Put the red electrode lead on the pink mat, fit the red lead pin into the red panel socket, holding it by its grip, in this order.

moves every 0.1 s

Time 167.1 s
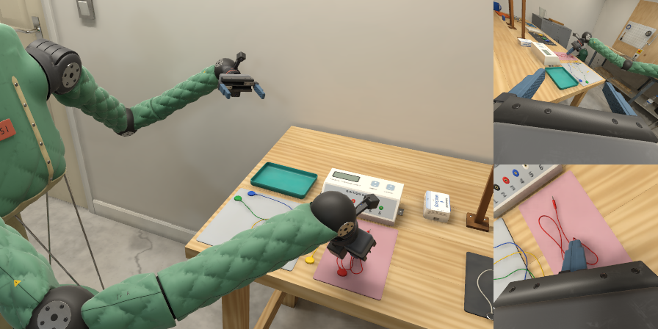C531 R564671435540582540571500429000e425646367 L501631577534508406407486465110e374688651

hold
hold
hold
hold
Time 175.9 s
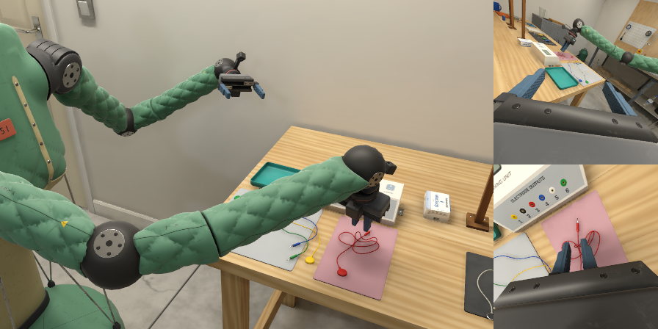C531 R569664452518593531577506436020e441631389 L501631577534509406407486465110e374688651

R506500507511508486500
R506504507511507486500
R506504507510507486500
R505504505509507488500
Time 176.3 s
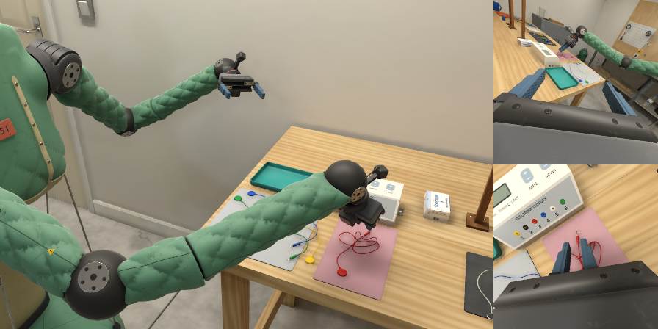C531 R573665455540582541570502429020e435642382 L501631577534508406407486465110e374688651

R505502505508506490500
R503502504507504492500
R502501503505503494500
hold
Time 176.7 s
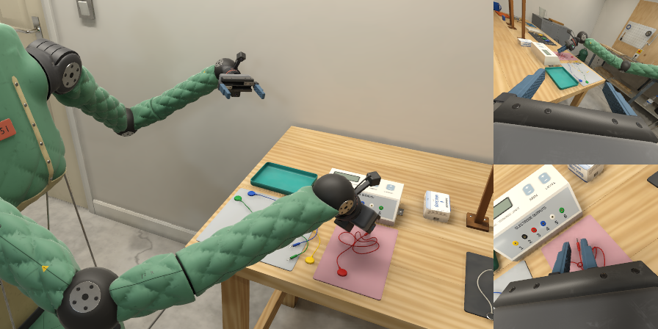C531 R575667458554570546564500423020e431649381 L501631577534508406407486465110e374688651

R499498500501500498500
hold
hold
R499498499
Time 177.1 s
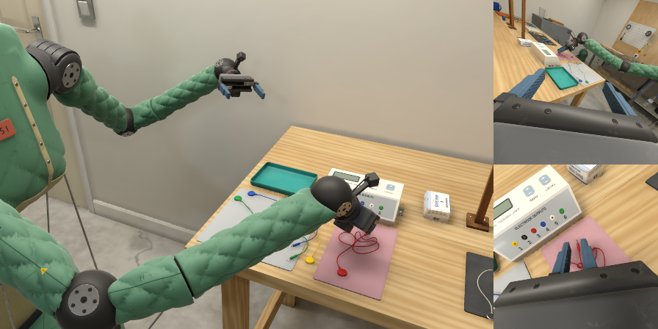C531 R575667458556569546564500423020e431650380 L501631577534508406407486465110e374688651

hold
R500501500500501500495
R501507501
R501511502500501501500
R501510501
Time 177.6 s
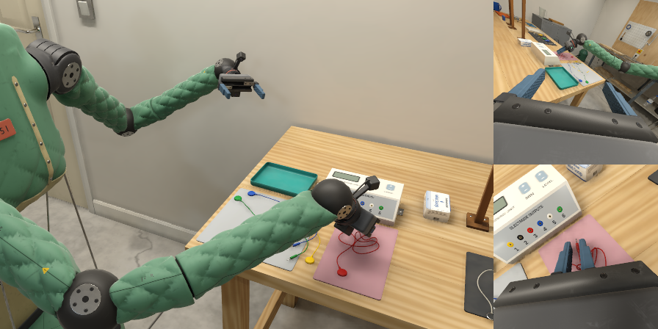C531 R576670458556570546563500422015e431651381 L501631577534508406407486465110e374688651

R500507500
R499506499
R498503499
hold
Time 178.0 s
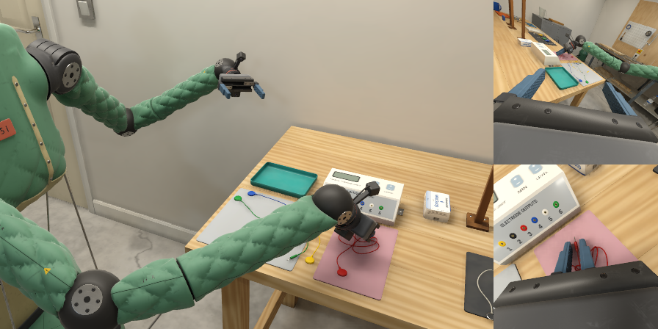C531 R576673458555570545563501422015e431652382 L501631577534509406407486465110e374688651

hold
R499498500500500500485
hold
hold
